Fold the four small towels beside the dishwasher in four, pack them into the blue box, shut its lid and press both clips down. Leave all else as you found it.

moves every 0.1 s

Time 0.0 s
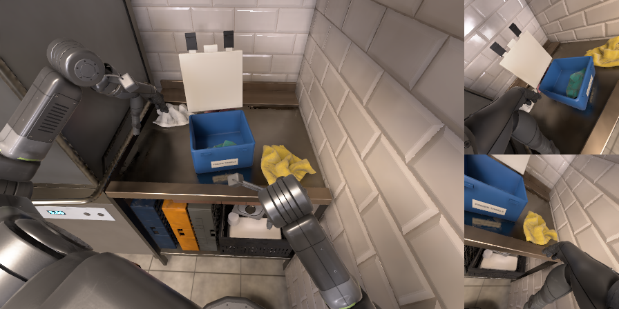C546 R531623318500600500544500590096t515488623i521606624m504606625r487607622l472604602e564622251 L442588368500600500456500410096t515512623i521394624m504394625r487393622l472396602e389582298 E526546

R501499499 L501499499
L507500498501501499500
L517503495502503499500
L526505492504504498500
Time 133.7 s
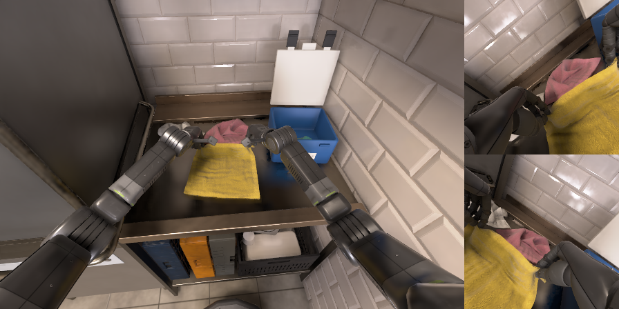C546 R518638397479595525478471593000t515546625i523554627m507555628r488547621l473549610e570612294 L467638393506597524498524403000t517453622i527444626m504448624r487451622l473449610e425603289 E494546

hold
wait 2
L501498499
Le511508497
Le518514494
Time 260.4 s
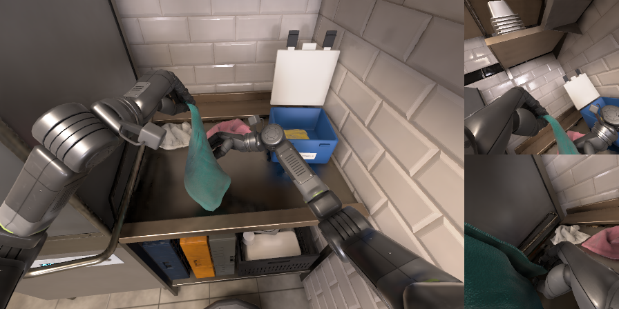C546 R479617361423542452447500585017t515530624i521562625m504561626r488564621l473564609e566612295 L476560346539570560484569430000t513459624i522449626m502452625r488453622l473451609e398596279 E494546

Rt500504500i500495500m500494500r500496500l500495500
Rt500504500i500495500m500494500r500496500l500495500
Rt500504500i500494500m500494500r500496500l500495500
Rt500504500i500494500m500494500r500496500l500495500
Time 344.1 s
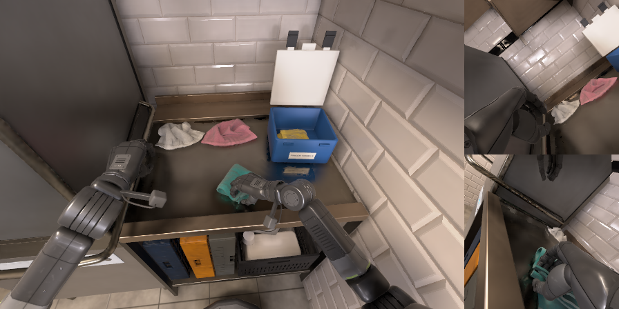C546 R507648342469593521423463552021t515528624i521564625m504564626r488565622l473566609e583628260 L445601342499579562501562421018t515470624i521437625m504436625r488436622l472434609e399619244 E494546

R499503501503500505500t500502501i500495500m500494500r500495500l500495500
R499504501t500502501i500495500m500494500r500495500l500495500
R498504501t500503501i500494500m500494500r500495500l500495500
R498504501t500503500i500494499m500493499r500495500l500495500
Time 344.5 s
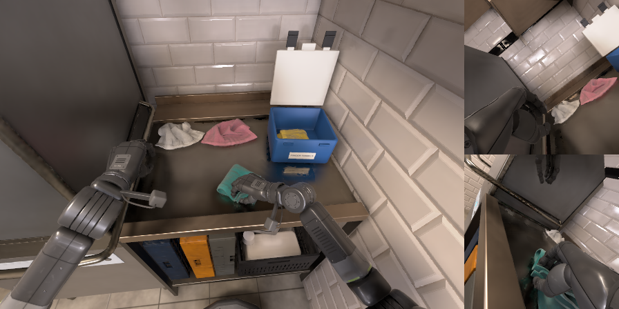C546 R506648343466591523424459551012t515532625i521559626m504559626r488560622l473560609e583628258 L445601342499579562501562421018t515470624i521437625m504436625r488436622l472434609e399619244 E494546

Rt500504500i500493499m500493499r500495500l500495500
Rt500506500i500493500m500492499r500494500l500495500
Rt500501500m500498499r500494500l500495500
Ri500491498r500494499l500495500
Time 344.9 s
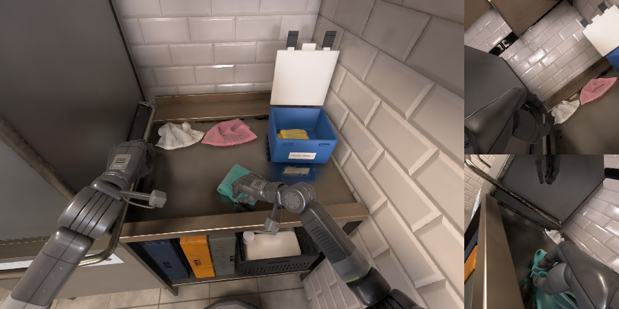C546 R506648343466591523424459551009t515532625i521555627m504557627r487554622l473554609e583628258 L445601342499579562501562421018t515470624i521437625m504436625r488436622l472434609e399619244 E494546

Rt500511497i499491497m500493497r500492499l500495500
Rt502525492i498485494m501489496l500496500
Rt504537484i497479490m501486494
Rt504539481i498477489m501486494
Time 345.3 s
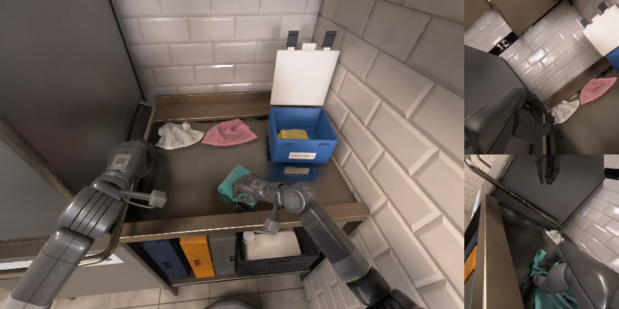C546 R506648343466591523424459551004t516536625i522554627m504556626r487550623l473549609e583628258 L445601342499579562501562421018t515470624i521437625m504436625r488436622l472434609e399619244 E494546

R501504500499500500500i498476489r502493497
hold
Rt504537481m502486493
Ri498475488
hold
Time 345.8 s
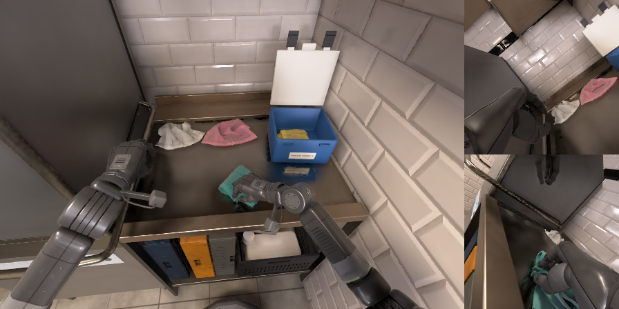C546 R506648343466591523424458551003t515536624i521554627m502555626r488547622l473549609e583628258 L445601342499579562501562421018t515470624i521437625m504436625r488436622l472434609e399619244 E494546

R502501500
R503498499
R504494498
R506491498
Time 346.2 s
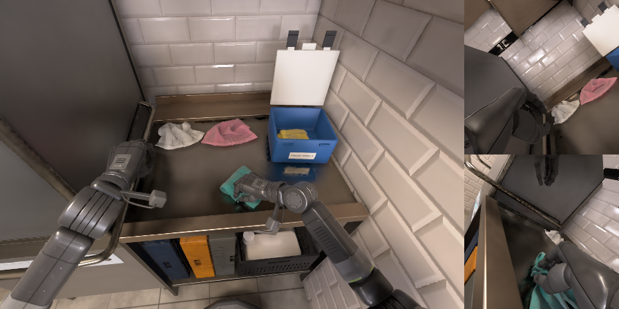C546 R507646342466591523424459551003t515536624i521554627m502554626r488546621l473549609e584628258 L445601342499579562501562421018t515470624i521437625m504436625r488436622l472434609e399619243 E494546

R508492497501500501500
R510494496501500502500e506499491
R510497495501500503500e507499490
R511500495502500503500
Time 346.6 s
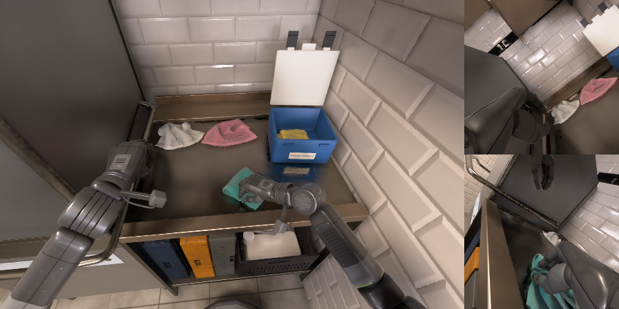C546 R511644340463590524426456550003t515536624i521555627m502554626r488546621l473549609e587627255 L445601342499579562501562421018t515470624i521437625m504436625r488436622l472434609e399619243 E494546

R512503495
R511504495501500502500
R509504496
R506503498
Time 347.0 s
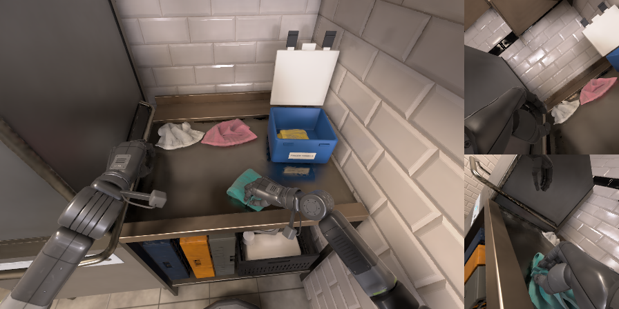C546 R515646339461589526427454549003t515536624i521555627m502554626r488546621l473549609e591626251 L445601342499579562501562421018t515470624i521437625m504436625r488436622l472434609e399619243 E494546

hold
hold
R500500500
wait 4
R499500501
hold
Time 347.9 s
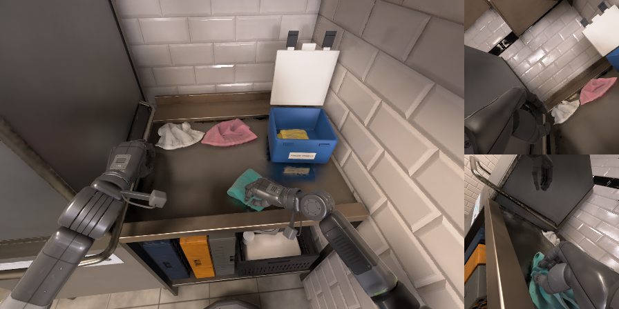C546 R515646339461589526426454549003t515536624i521555627m502554626r488546621l473549609e592626251 L445601342499579562501562421018t515470624i521437625m504436625r488436622l472434609e399619243 E494546

R500500500
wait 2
R500497501500501500500
R500493501
R500490501500501499500
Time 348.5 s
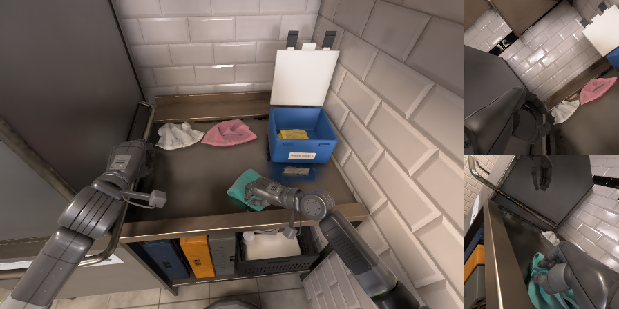C546 R515645339462589526427454550003t515536624i521555627m502554626r488546621l473549609e592626251 L445601342499579562501562421018t515470624i521437625m504436625r488436622l472434609e399619243 E494546

R500488502499502499500
R500487502499502499500
R501487502499502499500
R503489501499502499500
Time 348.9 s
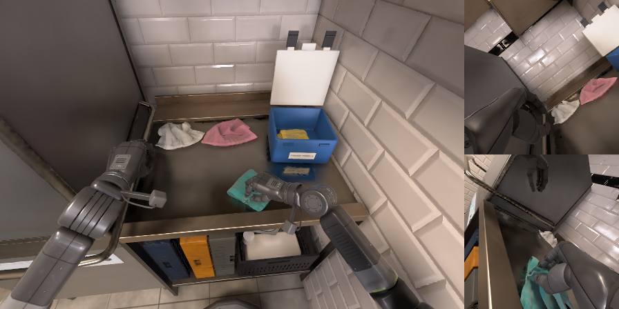C546 R516640339464590526427456553003t515536624i521555627m502554626r488546621l473549609e591626253 L445601342499579562501562421018t515470624i521437625m504436625r488436622l472434609e399619243 E494546

R504489500499502499500
R506490500499503498500
R508491500499503499500
R509492500499503499500
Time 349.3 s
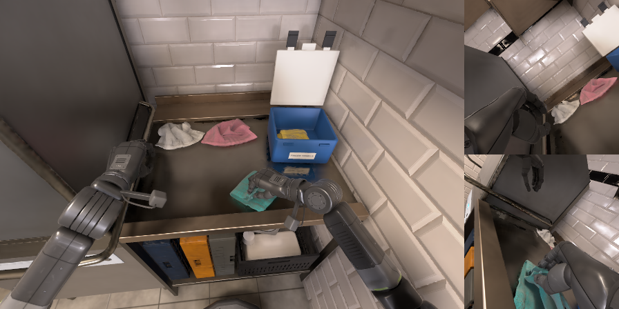C546 R518636340467591526429458556003t515536624i521554627m502554626r488546621l473549609e592626253 L445601342499579562501562421018t515470624i521437625m504436625r488436622l472434609e399619243 E494546

R508491499499503499500
R506493499
R504496500500501499500
R502497501
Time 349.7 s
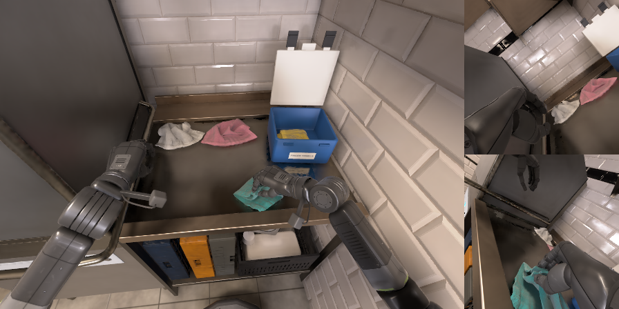C546 R521634339469591526430459558003t515536624i521554627m502554626r488546621l473549609e593625253 L445601342499579562501562421018t515470624i521437625m504436625r488436622l472434609e399619243 E494546

hold
hold
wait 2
R501502498499501500500
R501504496499501499500
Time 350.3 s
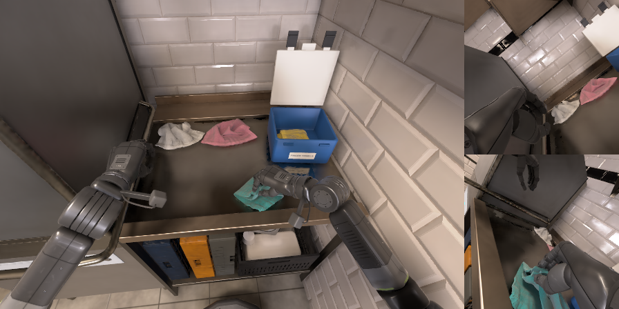C546 R521634339469592526430460559003t515536624i521554627m502554626r488545621l473549609e593625253 L445601342499579562501562421018t515470624i521437625m504436625r488436622l472434609e399619243 E494546

R501506495498502498500
R502508495498502497500
R502508495498502497500
R502508496498502497500
